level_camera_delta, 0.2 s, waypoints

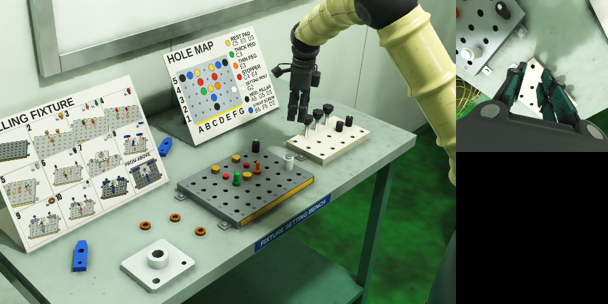R 225 792 1505, -1 100 0, 26 0 96, 30. Camera 913, 2 53 85, 100 -3 0

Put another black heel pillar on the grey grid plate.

R592500547500519499500
